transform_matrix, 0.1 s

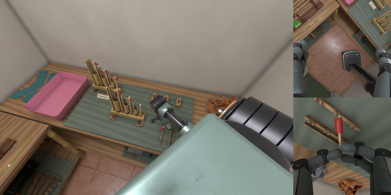R 335 -387 101, -23 -22 -95, 95 -27 -17, 0, tips 0 -10 129, 12 5 130, -12 6 131. L 387 398 720, 39 -19 -90, -16 -98 14, 126, tips 0 75 145, 12 -74 147, -12 -74 147. Base. Head -38 52. Camera 112 -45 877, 49 -38 -78, -61 -79 0
right matrix: 0.222 0.947 -0.233 0.335 0.938 -0.272 -0.215 -0.387 -0.267 -0.171 -0.948 0.101; gripper: 0.000; thumb: 0.000 -0.010 0.129; index: 0.012 0.005 0.130; middle: -0.012 0.006 0.131
left matrix: 0.907 -0.161 0.390 0.387 -0.091 -0.977 -0.190 0.398 0.412 0.137 -0.901 0.720; gripper: 0.126; thumb: 0.000 0.075 0.145; index: 0.012 -0.074 0.147; middle: -0.012 -0.074 0.147
base: 0.000 0.000 0.000
head: -0.660 0.901

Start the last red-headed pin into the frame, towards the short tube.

right matrix: -0.093 0.974 -0.207 0.342 0.968 0.039 -0.250 -0.385 -0.235 -0.223 -0.946 0.105; thumb: 0.000 -0.007 0.127; index: 0.012 0.002 0.129; middle: -0.012 0.005 0.130
left matrix: 0.907 -0.161 0.390 0.387 -0.092 -0.977 -0.190 0.399 0.412 0.137 -0.901 0.720
